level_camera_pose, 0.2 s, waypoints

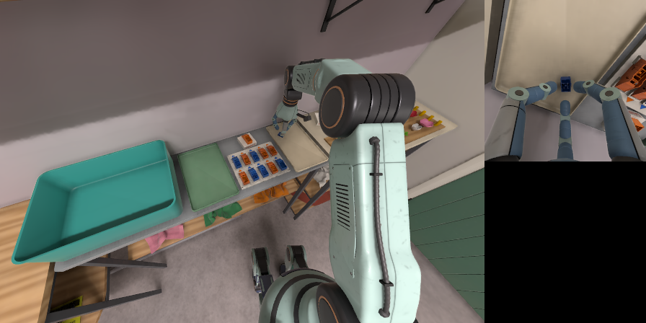R 190 550 556, 0 100 0, -93 0 -37, 31, tips 0 -24 147, 20 12 146, -21 12 146. Camera 592, 0 83 56, 100 0 0
R547638389500600500407500463031t500500500i500500500m500500500

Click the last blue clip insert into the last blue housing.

R547640389500600499408499461031
